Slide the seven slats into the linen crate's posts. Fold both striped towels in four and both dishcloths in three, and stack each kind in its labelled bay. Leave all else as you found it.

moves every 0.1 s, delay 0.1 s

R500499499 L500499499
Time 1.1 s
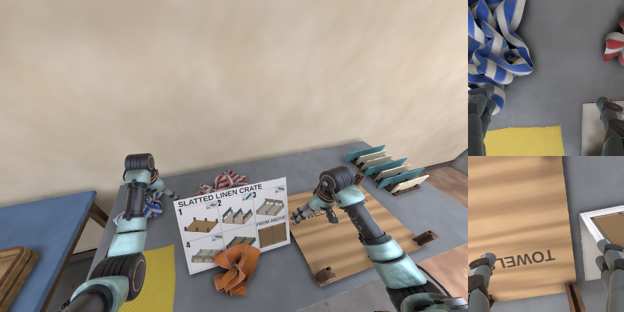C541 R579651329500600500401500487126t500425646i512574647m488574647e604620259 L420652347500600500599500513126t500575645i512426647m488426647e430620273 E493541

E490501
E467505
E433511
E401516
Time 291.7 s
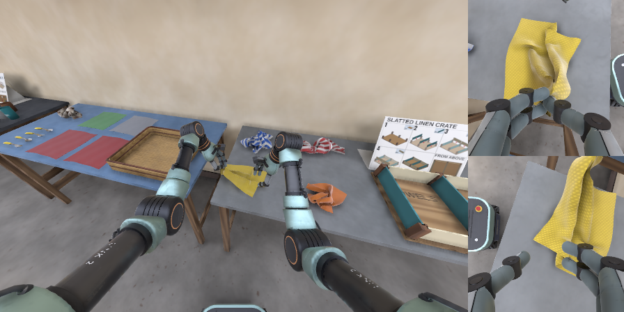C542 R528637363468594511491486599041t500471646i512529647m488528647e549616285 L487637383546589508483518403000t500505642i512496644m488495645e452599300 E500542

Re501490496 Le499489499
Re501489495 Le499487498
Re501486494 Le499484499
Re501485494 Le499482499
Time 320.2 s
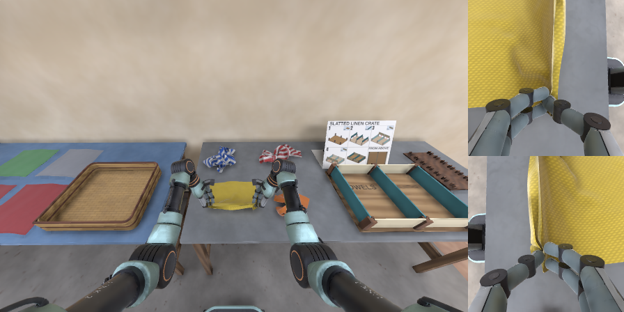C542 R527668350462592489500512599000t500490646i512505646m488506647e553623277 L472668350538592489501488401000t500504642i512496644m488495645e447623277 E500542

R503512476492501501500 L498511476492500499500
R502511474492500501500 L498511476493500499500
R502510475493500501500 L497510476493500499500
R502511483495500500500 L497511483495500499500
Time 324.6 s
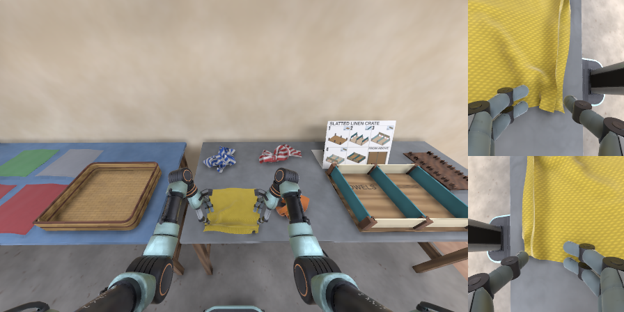C542 R529671338460589479500523597044t500469645i512530646m488530646e554627271 L471671338540589479500477403045t500532645i512470647m488469647e446627271 E500542

R500487517506499496500 L500486517505501504500
R500490516504499497500 L500490516505501503500
R499494511503500498500 L501494512504500502500
R500497505 L501497506
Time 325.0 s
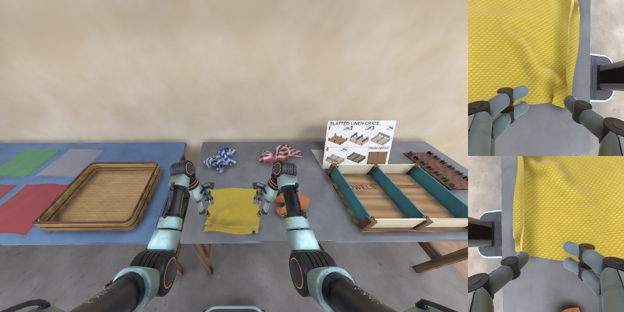C542 R528666345465592485499516599044t500469645i512530646m488530646e552624275 L471666344535593485500484401045t500532645i512470647m488470647e448624274 E500542

hold
hold
R500500499
B499500500
B491500500
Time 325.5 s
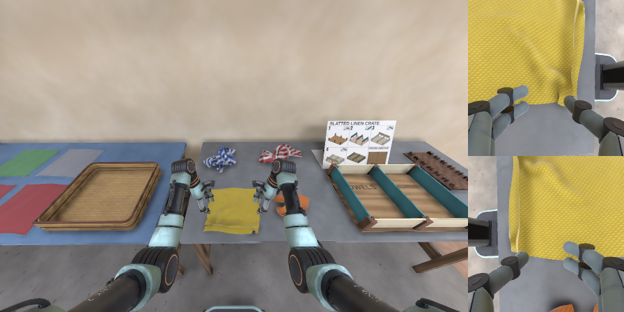C542 R528665346466593487500514599044t500469645i512530646m488530646e551624276 L471665346534593487501486401045t500532645i512470647m488470647e449624276 E500542

B476500500
B461500501
L500497494 B449500501
B444500501
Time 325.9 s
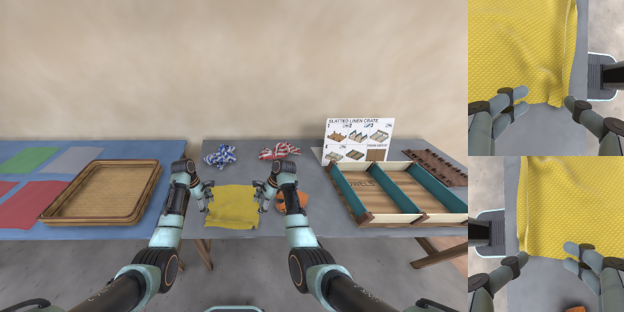C542 R528666345466593486500515599044t500469645i512530646m488530646e551624273 L471666345534593486501485401045t500532645i512470647m488470647e449624273 E500542

B445500500
B453500500
B467500500
B484500501
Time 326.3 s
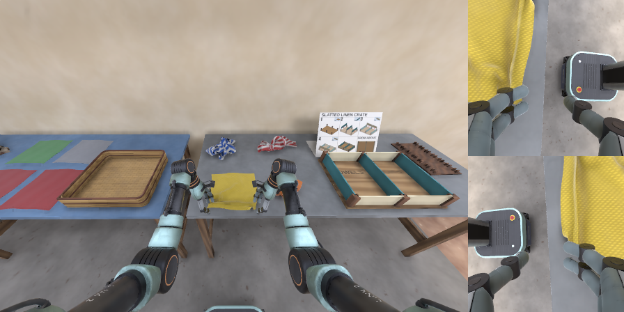C542 R528665347466593487500514599044t500469645i512530646m488530646e551624277 L471665347534593487501486401045t500532645i512470647m488470647e449624277 E500542

hold
hold
hold
hold
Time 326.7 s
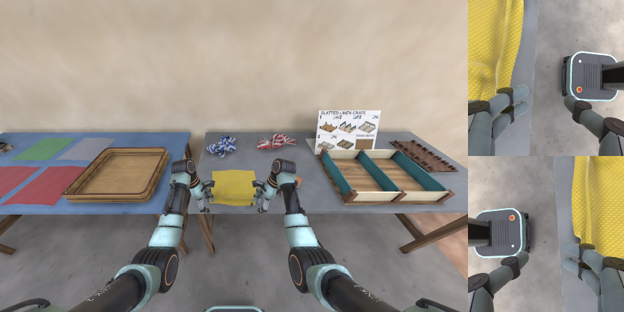C542 R528665346466593487500514599044t500469645i512530646m488530646e551624275 L471666346534593487501486401045t500532645i512470647m488470647e449624275 E500542

hold
hold
hold
hold
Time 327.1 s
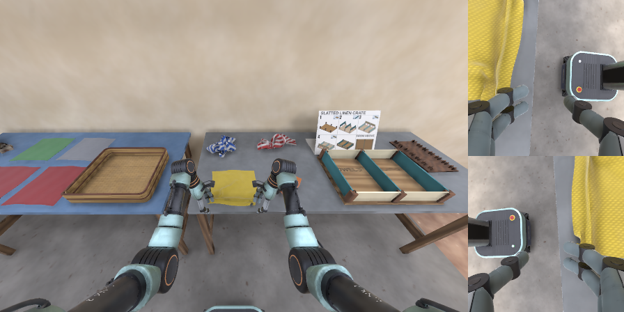C542 R528665346466593487500514599044t500469645i512530646m488530646e551624276 L471665346534593487501486401045t500532645i512470647m488470647e449624276 E500542

hold
hold
R498503512503500495500 L501503512503500504500
R496508525505499491500 L502507526505501509500
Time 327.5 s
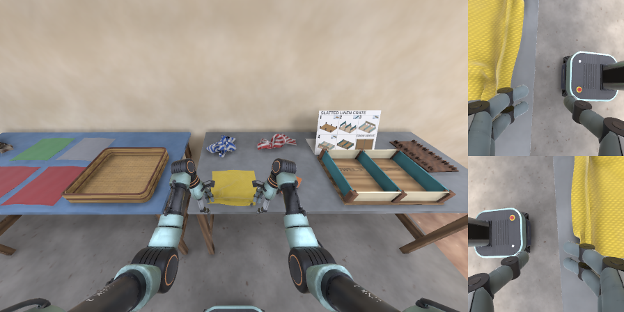C542 R528665346466593487500514599044t500469645i512530646m488530646e551624276 L471665346534593487501486401045t500532645i512470647m488470647e449624275 E500542

R495510533507499489500 L502509534507501511500
R496510532507499489500 L502510534507501512500
R496508530507499488500 L502509531507501512500
R496507528507499489500 L503507528507501510500
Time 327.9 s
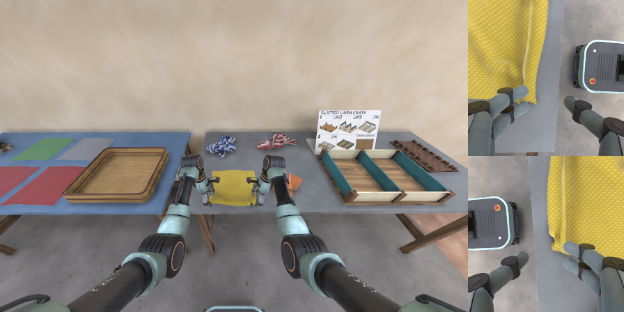C542 R527669358479598494500506600044t500469645i512530646m488530646e546617283 L472670359520598494501494400045t500532645i512470647m488470647e453617283 E500542

R497504517505500493500 L501504517505501506500
R499501506 L501501506
hold
hold
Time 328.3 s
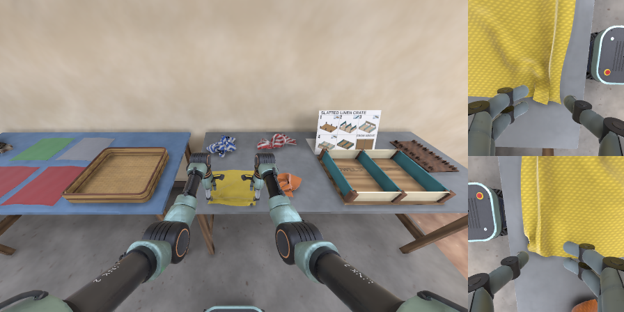C542 R526672366490600500500500600044t500469645i512530646m488530646e543612288 L472672367511599500500500400045t500532645i512470647m488470647e456612288 E500542

hold
R500500499
R500500499
R500500499
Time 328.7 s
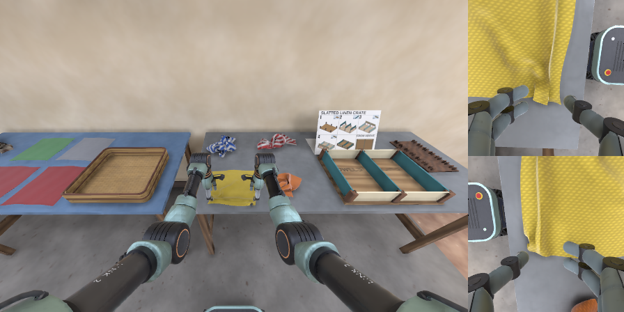C542 R526672367490599500500500600044t500469645i512530646m488530646e543612288 L472672367511599500500500400045t500532645i512470647m488470647e456612288 E500542

R500500500
hold
hold
hold
R500501499500500499500 L500502501500500502500
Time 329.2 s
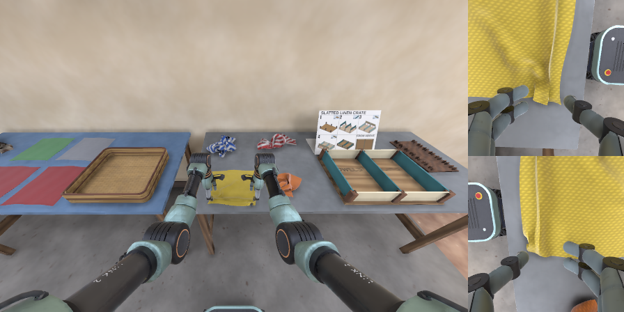C542 R526672367490599500500500600044t500469645i512530646m488530646e543612288 L472672367511599500500500400045t500532645i512470647m488470647e456612288 E500542

R499504500500500498500 L500505503500500503500
R498508501501500496500 L501508505501500505500
R498512501502500495500 L501512505501499507500
R498515500502500496500 L501515504501499506500
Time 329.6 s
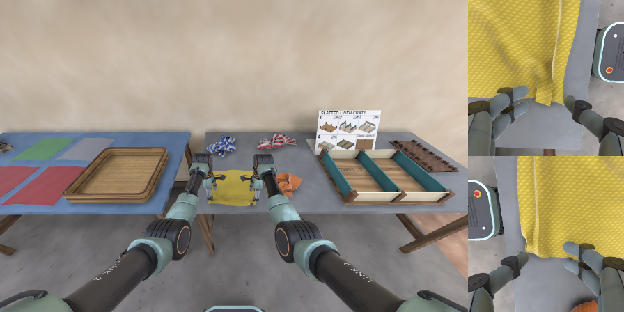C542 R526674367493600500500500600044t500469645i512530646m488530646e542611289 L472674369507600500500500400045t500532645i512470647m488470647e457610290 E500542

R499516500501500497500 L500516502501500504500
R500514500 L500514500
R500510499500500499500 L500510499501500501500
R501505499 L500505499
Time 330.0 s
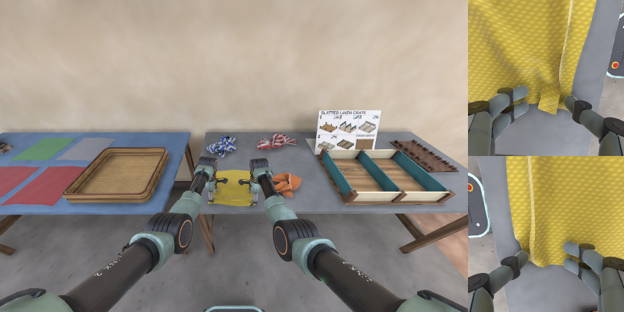C542 R525681368498600502500498600044t500469645i512530646m488530646e541610289 L472681370500600501500501400045t500532645i512470647m488470647e458607292 E500542

hold
hold
hold
R501501498t500490500i500509500m500509500 L500500497t500509501i500492500m500491500
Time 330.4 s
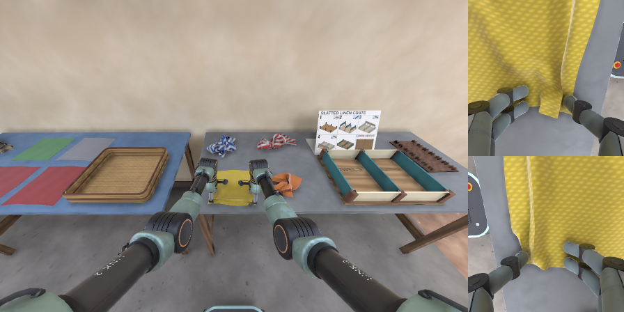C542 R526682368498600502500498600044t500469645i512530646m488530646e541610290 L472682370500600502500502400045t500532645i512470647m488470647e458607293 E500542

R502501496t500481500i500515500m500514500 L499500496500500499500t500520500i500483500m500480499
R502501495500500501500t500480500i500513500 L499500496t500523500i500484500m500480499
R502501495t500484499m500508500 L498501496t500520498m500489499
R502501495500500501500t500490499 L498500496500500499500t500513498m500497500
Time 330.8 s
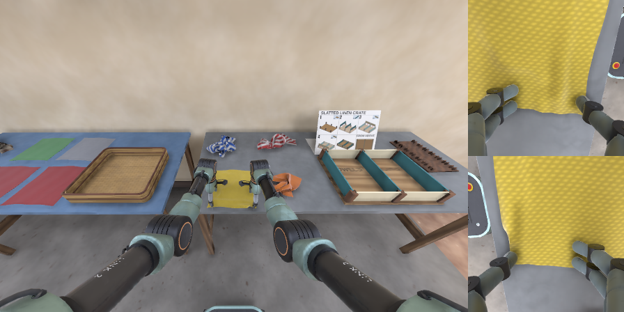C542 R526682367497600502500498600074t500452645i512543647m488542646e542611289 L472682369500600502500502400080t500551646i512455647m488452646e458608291 E500542

R502500495t500495499 L498500496t500506499
R502500495t500498500 L499499496t500497501
R502500495501500501500t500501501i500499500m500499500 L499499496500500499500t500492501m500501500
R502500496t500509501i500496500m500496500 L499500496t500492501
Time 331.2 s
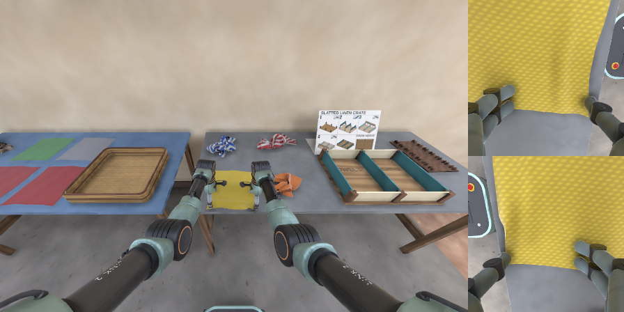C542 R527682366497600501500499600081t500446644i512544647m488544646e542613287 L471682368501600502500502400090t500558644i512453647m488451646e458611289 E500542

R502500496500500501500t500513501i500493500m500493500 L498500496t500491501i500503500m500504500
Rt500514500i500492500m500492500 L498500496t500488500i500507499m500507500
Rt500509500 L498500496500500499500t500487500i500509500m500509500
Rt500506500i500495500m500495500 L499500497t500491500i500507500
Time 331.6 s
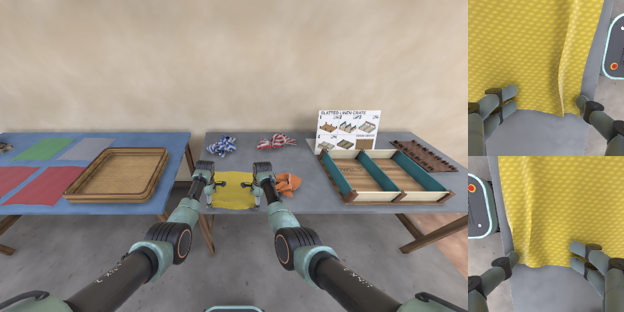C542 R527682365495600502500498600062t500459645i512537647m488538646e542614286 L471682366502600501500501400072t500545645i512457646m488455646e457612288 E500542

Rt500504500i500496500m500495500 L499500498t500494500i500506500m500507500
Li500505500m500506500
Ri500497500m500497500 Li500504500m500505500
Lt500498500i500504500m500504500
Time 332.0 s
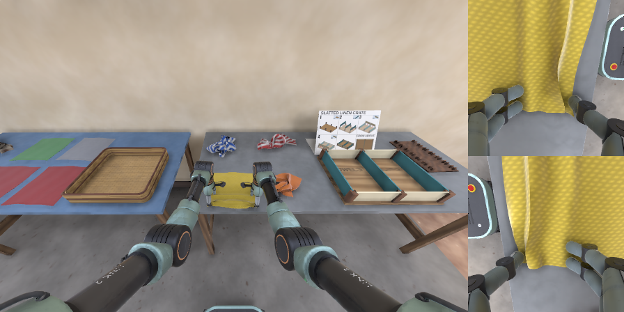C542 R527682365495600502500498600053t500463645i512533647m488533646e542614285 L470682366503600502500502400057t500537645i512464647m488462646e457613287 E500542

Rm500498500
hold
Lm500502500
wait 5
R501499498504501506500 L499499499504500498500
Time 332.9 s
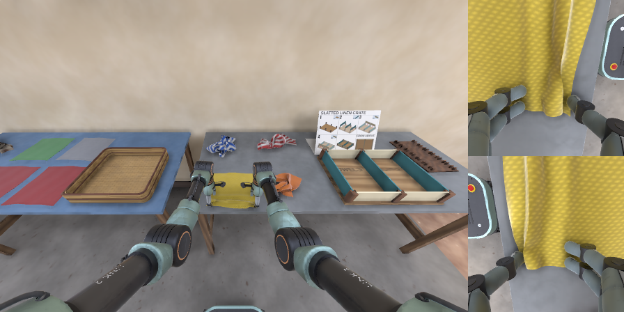C542 R527682365495600502500498600051t500463645i512532647m488532646e542614285 L470682366503600502500502400053t500536645i512467647m488465646e457613287 E500542

R502498496507501510500 L499498498507500496500
R502498496506500508500 L499498497505499496500
R501499498503500504500t500498500i500505500m500506500 Lt500509500i500491500m500492500
R500500498501500503500t500488500i500513500m500513500 L499500498501500498500t500516500i500485500m500486500
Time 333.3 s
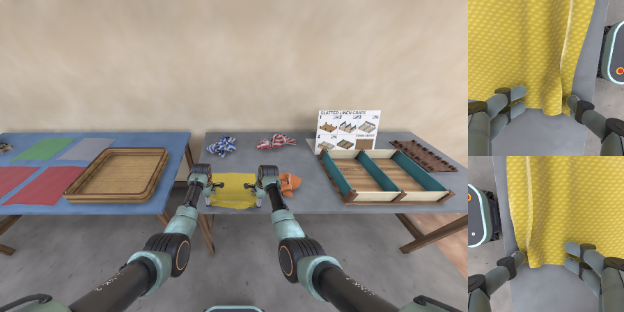C542 R528681364485599509501491600051t500464645i512532647m488531646e544619280 L470681366507599508501508400052t500535645i512467647m488466646e456617283 E500542

R501500496501500503500t500487500 L498499495501500496500t500514500
R502500494501500503500t500488500 L498500492501500495500t500511500
R502500493501500504500t500492500 L499500492501500495500t500507500m500497500
R501501494500500504500m500502500 L499500493501500495500
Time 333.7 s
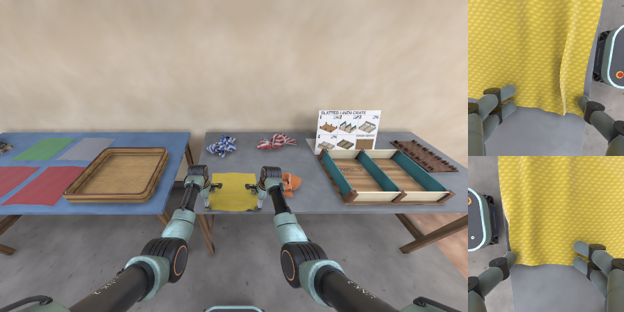C542 R528681363481598510502490600074t500453645i512544647m488543646e546621278 L470681364513599509502509400080t500550645i512453647m488453646e455620280 E500542

R501501495500500504500t500497501 L498500494501500496500
R501501495501500503500 L498500495501500497500t500501500
R501500496501500502500t500500501 L499500496501500497500
Rt500502500 L500500498t500499500
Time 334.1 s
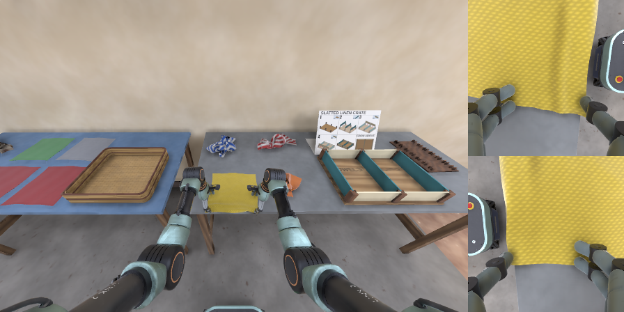C542 R528681361476597510502490599079t500449646i512544647m488545647e548623276 L469681362518598510502510400084t500553645i512452647m488452646e453622277 E500542

Rt500503500 Lt500498500
Rt500504500
Rt500504500 Lt500497500
R501500499t500505500 Lt500497500
Lt500497500
Rt500504500 Lt500497500
R500500500t500504500
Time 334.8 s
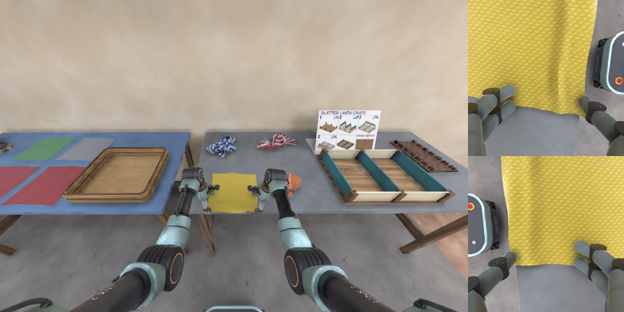C542 R529681360476596510502490599075t500453646i512544647m488545647e548624275 L469681362519598510502510401080t500550645i512452647m488452646e453623276 E500542

L500500500
Rt500504500 Lt500498501
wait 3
R500497499t500505500i500497500m500497500 L500497500t500496500i500503500m500504500
R500493499t500512500i500488500m500488500 L500493500t500489500i500512500m500512500
R499490499t500512500m500488500 L500489499t500489500i500512500m500512500
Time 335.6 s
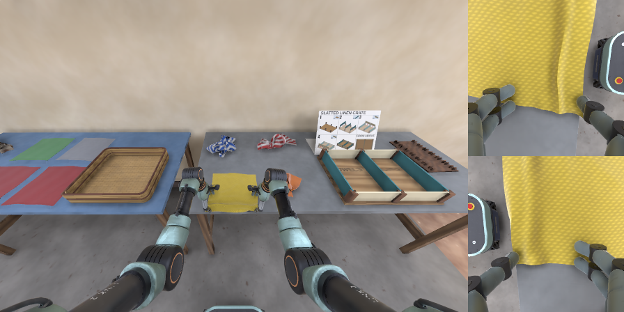C542 R529681360476596510502490599070t500457645i512544647m488544647e548624275 L469681362519598510502510400078t500548646i512453647m488453646e453622277 E500542

R499487499t500505500i500489500m500489500 L500487499500500501500t500492500i500512500m500512500
R500488500499500498500t500503500i500495500m500495500 L501489500499500502500t500498500i500501500m500501500
R499491503497500496500t500503500i500498500m500498500 L501491502497500503500t500492498i500506499m500506499
R498493505496500495500t500510498i500495499m500495499 L502493504497501503500t500497500i500503500m500503500
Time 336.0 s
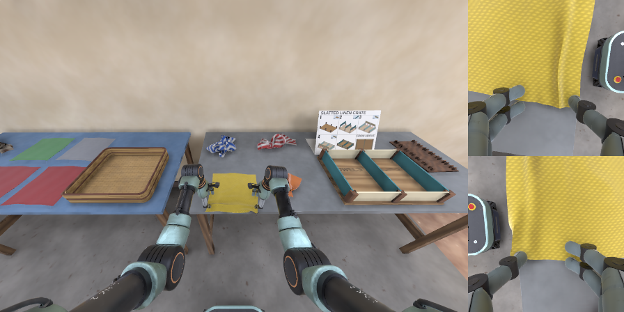C542 R529676361477597510502490599048t500467646i512532647m488532647e547623275 L469676362518598510502509400056t500538646i512465647m488465647e453622277 E500542

R498494507497500495500t500503499i500497499m500497499 L502493507497501503500t500495500i500505500m500505500
R499495508497499495500t500498500i500499500m500499500 L502494508497500503500t500490498i500508499m500508499
R498495510497499495500i500502501 L503494509497500503500t500498500i500502500m500502500
R498496512497499495500 L503497511497500503500
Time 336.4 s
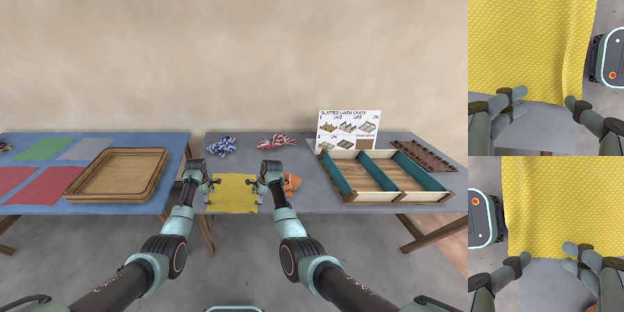C542 R528674363484599505501495600040t500472645i512529646m488529646e545619281 L470674364514599505501505400044t500531645i512470646m488470646e455618282 E500542

R498497513497500496500i500501500 L503498512497501503500
R498497511498500497500m500501500 L503497510498501503500
R498498507499500498500 L502498507499500502500
R499499503
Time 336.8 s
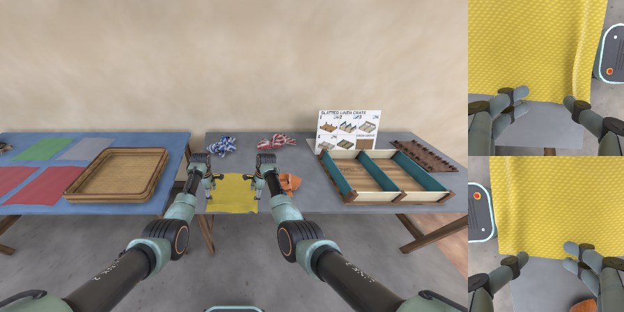C542 R527673368490599500500500600044t500469645i512530647m488530646e544611289 L471673369509600500500500400044t500531645i512471646m488471646e456610290 E500542

R500499501500500499500
L500499499
R500499499
hold
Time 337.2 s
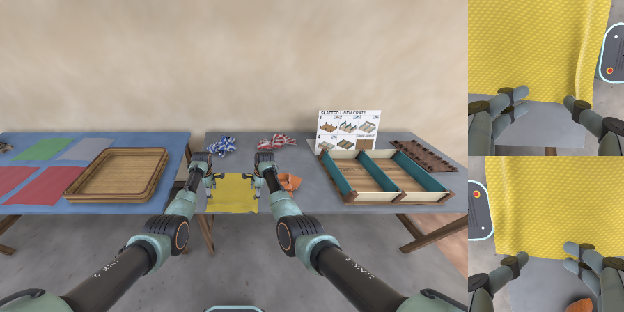C542 R527673370491600500500500600044t500469645i512530647m488530646e544609291 L471673370508600500500500400044t500531645i512470646m488470646e456609291 E500542

hold
R500499498
R500498498
hold
hold
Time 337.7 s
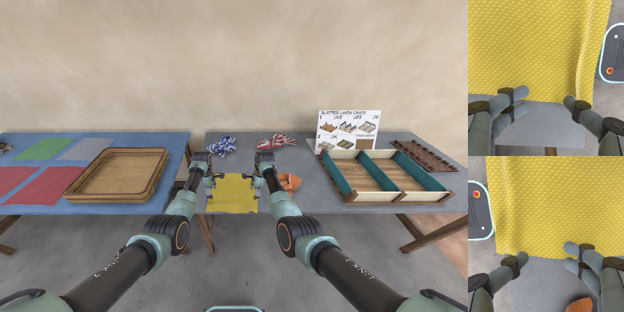C542 R527672370491600500500500600044t500469645i512530647m488530646e544609291 L471673370509600500500500400044t500531645i512470646m488470646e456609291 E500542

hold
R499505494500500499500 L501505496500500501500
R498511490500499498500 L501510493500500503500
R499514491500499497500 L501513493500500503500
R499514494501500497500 L500513495501500503500
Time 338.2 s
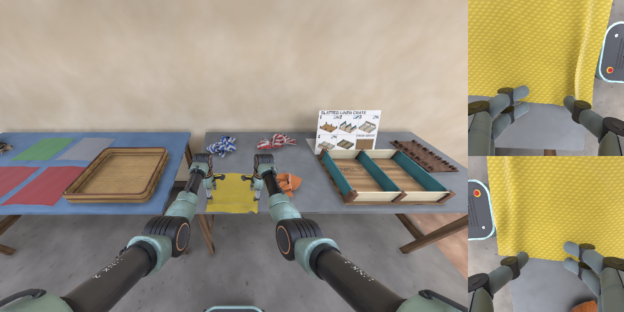C542 R527675367493600500500500600044t500469645i512530647m488530646e543611289 L472675369507600500500500400044t500531645i512470646m488470646e457610290 E500542

R499516496502500497500 L500515497501501504500
R499515498502500498500 L500515499502501504500
R500509499 L500509500
R500502499501500499500
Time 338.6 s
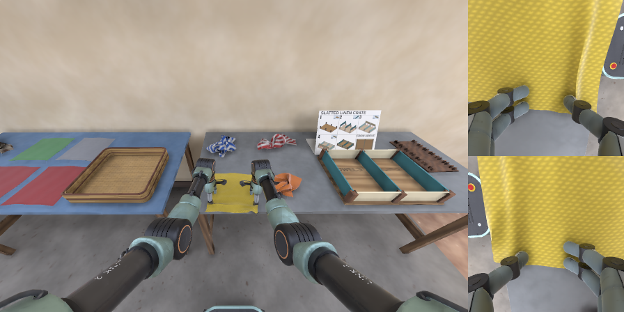C542 R527681366497600501500499600045t500469645i512530647m488530646e542612287 L471681368502600501499501400044t500531645i512470646m488470646e458610290 E500542

hold
R500500499 L500500499
Rm500500501
hold
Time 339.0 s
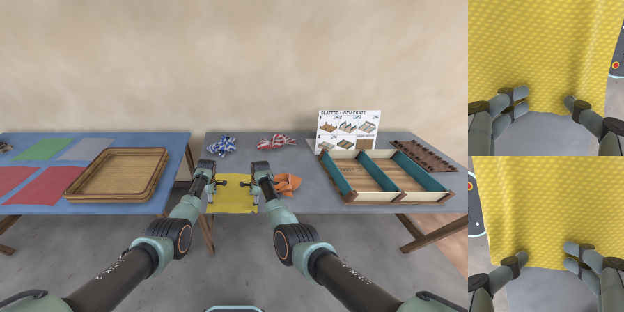C542 R527682366497600502499498600044t500469645i512530647m488530646e542612287 L471682368501600502499502400044t500531645i512470646m488470646e458610290 E500542

Rt500503500i500496500m500497500 Lt500496500i500504500m500503500
R500501500t500511500i500488500m500488500 L500500500t500488500i500511500m500511500
R500501501t500503500i500499500m500499500 L500500501t500489498i500508499m500508499
R500501502t500512497i500491498m500490498 L500501502501499501500t500478492i500517495m500517495
Rt500523491i500482494m500481494 L500500502t500471486i500524491m500524491
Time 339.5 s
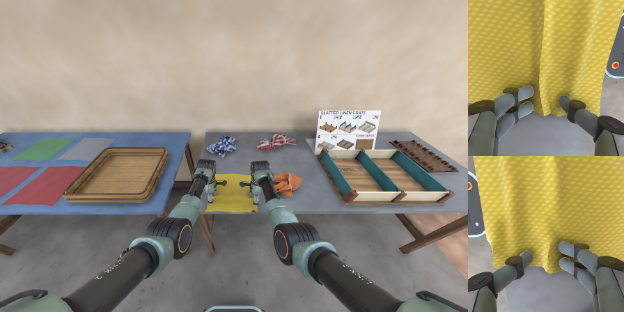C542 R527682367497600502499498600032t500475645i512524647m488524647e542612288 L471682369501600502499502400028t500522645i512478646m488477646e458610290 E500542

R500500502500500499500t500530486i500476491m500476491 L500499502
Rt500522490i500480493m500480493 L500499501t500488495i500513496m500513496
R500498502t500510497i500489497m500489497 L500499501t500494499i500507499m500507499
R500499501501500500500t500503501i500495500m500495500 L500499501t500499502i500502501m500503501
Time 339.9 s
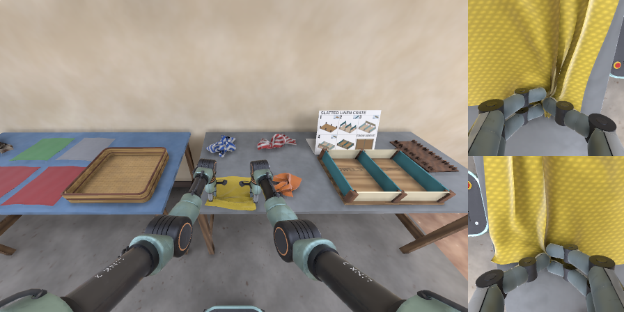C542 R527682367498600502499498600000t500496637i512508641m488508641e542611289 L471682369500600502500502400000t500505638i512492642m488491642e458609291 E500542

R500499501t500499503i500498501m500498501 L500499501t500502503i500500501m500501501
R500500500t500497503i500500501m500499501 Lt500503503i500499501m500500501
Rt500496503i500500501m500500501 Lt500504503i500499501
Rt500496502i500501501m500501501 Li500499501m500499501
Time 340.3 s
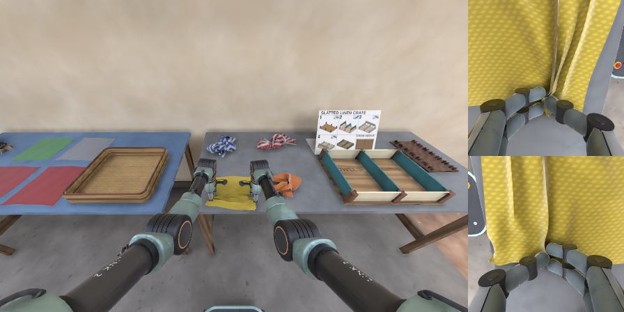C542 R527682368498600503500497600000t500495640i512509644m488508644e542610289 L471682370500600502500502400000t500507641i512491644m488491644e458608292 E500542

Rt500496502 Lt500503502i500499501
Rt500497502i500502501m500502501 Li500499501m500499501
Rt500497502i500502501m500502501 Lt500502501i500499501m500499501
Rm500502501
Rm500502501 Lt500502501
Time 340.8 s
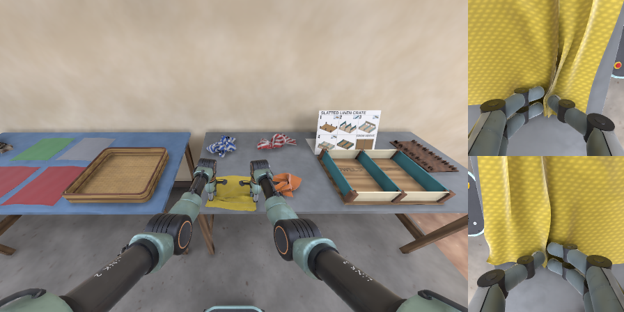C542 R527682368498600503500497600003t500490644i512511645m488509645e542610290 L471682370500600502500502400004t500511644i512489646m488489646e458608292 E500542

Rt500497501i500501501
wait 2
Rt500500501i500499499m500499500 Lt500499500i500501500m500501500
Rt500509496i500492496m500493497 Lt500490496i500508497m500508497
Rt500519490i500484493m500485493 Lt500481490i500516493m500516493
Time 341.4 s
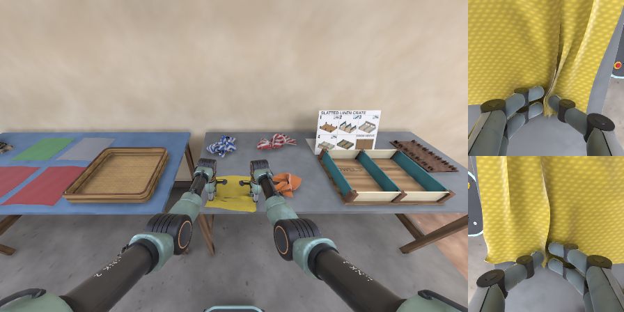C542 R527682368498600503500497600004t500489644i512511646m488510646e542610290 L471682370500600502500502400004t500511644i512490646m488490646e458608292 E500542

Rt500524485i500480490m500480490 L500499499t500475485i500521490m500520490
R500499499t500521487i500483492
Lm500519491
hold
hold
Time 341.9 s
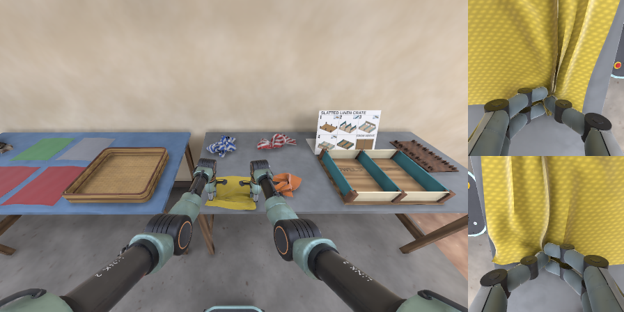C542 R527682368498600503499497600000t500495642i512506644m488505644e542610289 L471682370500600502500502400000t500507643i512494645m488493645e458608292 E500542

Lm500519490
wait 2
R500494500499500501500 L500494500
R500488501498500502500 L500487501499500498500
R501483503498500505500 L500483502498501495500
R501482503499500507500i500484492 L499482504498500493500
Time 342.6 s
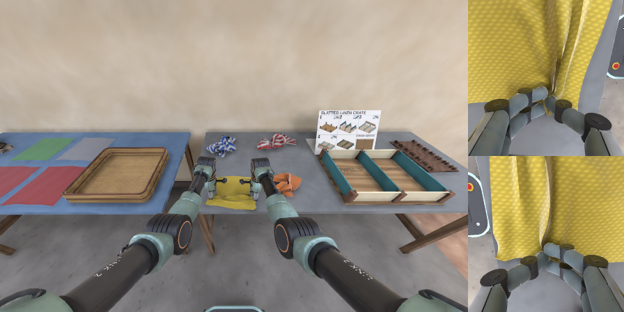C542 R526679369496600501499499600000t500495642i512505644m488505644e542610290 L472679370502600501500501400000t500507643i512494645m488493645e458608292 E500542

R501484504499500509500 L498485504499500492500
R502488505499500510500 L498487505500500491500
R502489506500500510500 L499489506500500490500
R502491507500500510500 L499490507500500489500
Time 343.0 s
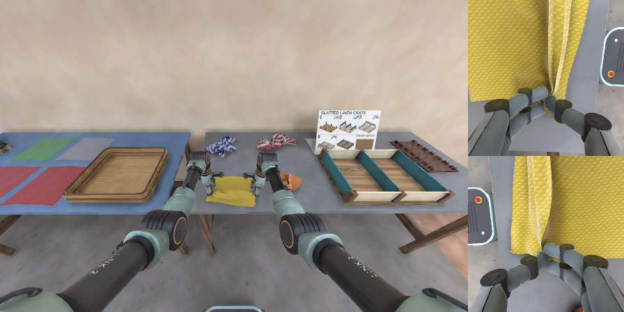C542 R527673371483599500499500600000t500495642i512505644m488505644e546609292 L471673373515599500500500400000t500507643i512494645m488493645e454607294 E500542

R501493507500500510500 L499493507500500489500
R501495508500500510500 L498495507500500490500
R500496507500500509500 L499496506500500492500
R501498504500500506500 L499498504500500495500
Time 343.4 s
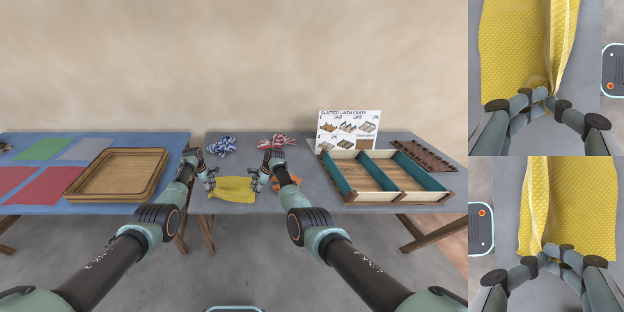C542 R527671375469595499499500600000t500495642i512505644m488505644e551606295 L471670376529596500500500400000t500507643i512494645m488493645e449604297 E500542

R501499501 L500499502500500497500
hold
hold
R500499499
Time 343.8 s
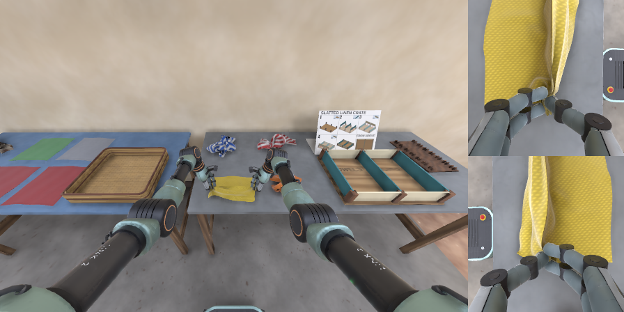C542 R527670375466594499499500600000t500495642i512505644m488505644e553604297 L471670377533595500500500400000t500506643i512494645m488493645e447601299 E500542

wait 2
R499499498 L500499497 B501500500
R499499496 L500499495 B503500500
R500499493 L500500493 B505500500
R500500492 L500500492 B507500500
